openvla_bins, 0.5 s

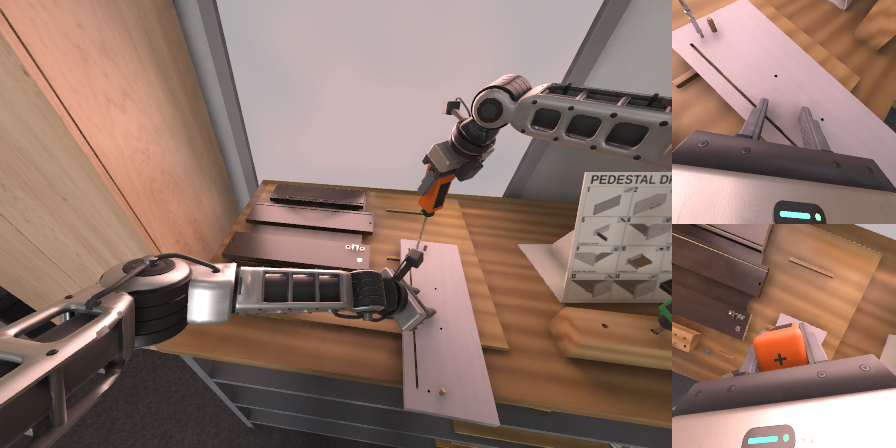R 211 -82 559, -14 46 88, 90 -30 30, 42. L 186 169 558, 67 29 69, 42 62 -67, 44. Base. Camera 542, 0 -75 -66

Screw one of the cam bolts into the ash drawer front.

130 128 129 129 175 174 74 128 128 128 128 128 128 102 128 128 128
